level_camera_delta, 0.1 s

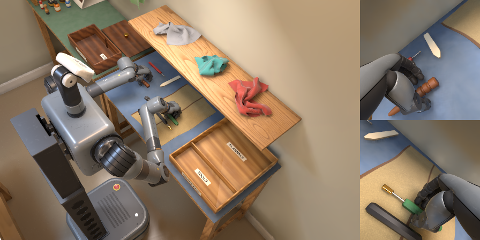R 18 1399 999, 0 100 0, 77 0 64, 24, tips 17 25 124, 25 65 125, 6 66 125, -14 63 121. L -138 1395 1232, 1 100 0, -74 1 -67, 42, tips 16 -18 124, 26 -76 125, 6 -76 125, -15 -76 121. Base. Camera 2259, 4 82 57, 100 -5 0

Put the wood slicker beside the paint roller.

R500500500500500500501t500502500i500502500m500501500r499504500 L500505500500500500501t500500500i500500500m500500500r500500500 B500500500
